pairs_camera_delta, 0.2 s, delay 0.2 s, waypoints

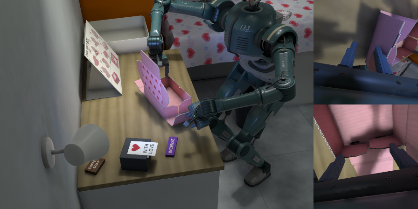R 4 -136 1864, 7 79 61, -89 33 -32, 99. L 157 74 1627, -24 28 93, -39 -91 17, 38. Base. Camera 1102, -7 -79 -60

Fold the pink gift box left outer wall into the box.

R: position x=+1 y=+17 z=+15 rotation rx=+0.8 ry=+0.6 rz=-1.2 grip=+1 | L: position x=-12 y=-24 z=+5 rotation rx=-0.5 ry=+0.7 rz=-0.4 grip=+15 | base forward=+0 left=+0 turn_left=+0.0
